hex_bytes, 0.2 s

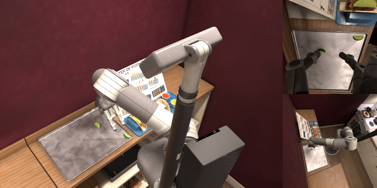R -148 1096 1023, 1 100 0, 67 0 -74, 59, tips 0 -42 176, 30 125 157, 0 40 178, -30 123 159. Base. Camera 2083, 4 67 75, 100 -5 0

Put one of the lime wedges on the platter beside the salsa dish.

68F6A58C18008008009C0800800800800800800800800800800800800800800800
